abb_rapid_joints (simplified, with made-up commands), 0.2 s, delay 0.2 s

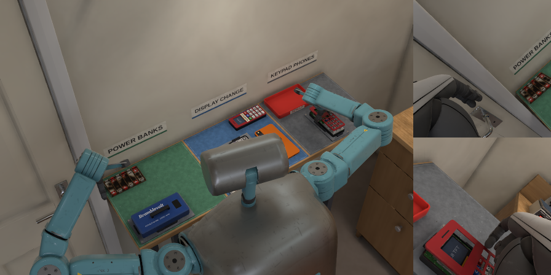R joints 89 83 -94 93 50 -84 107, 432 -627 39, 5 -2 -100, 0 -100 2, 34, tips 15 14 110, 16 80 110, 6 45 63. L joints 121 69 -67 123 91 -101 52, 413 299 324, 0 0 -100, -100 0 0, 96, tips 15 12 123, 21 -106 124, 4 -106 125. Torso joints 285. Base. Camera -582 491 1551, 58 -33 -74, -53 -84 -4
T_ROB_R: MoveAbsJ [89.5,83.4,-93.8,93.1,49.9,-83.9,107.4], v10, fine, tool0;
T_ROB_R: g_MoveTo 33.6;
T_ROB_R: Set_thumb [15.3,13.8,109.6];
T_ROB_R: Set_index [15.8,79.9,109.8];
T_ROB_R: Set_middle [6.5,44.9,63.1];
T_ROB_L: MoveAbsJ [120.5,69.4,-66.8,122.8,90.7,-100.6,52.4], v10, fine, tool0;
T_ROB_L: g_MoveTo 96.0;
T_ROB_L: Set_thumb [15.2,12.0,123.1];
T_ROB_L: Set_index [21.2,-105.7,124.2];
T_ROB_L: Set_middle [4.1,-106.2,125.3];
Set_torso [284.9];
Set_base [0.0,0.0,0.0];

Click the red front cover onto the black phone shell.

T_ROB_R: MoveAbsJ [87.8,83.7,-94.5,93.5,49.2,-82.0,109.3], v40, fine, tool0;
T_ROB_R: g_MoveTo 18.5;
T_ROB_R: Set_thumb [15.7,22.0,108.3];
T_ROB_R: Set_index [16.8,71.2,107.9];
T_ROB_R: Set_middle [6.5,45.0,63.1];
Set_base [0.0,-0.1,0.0];
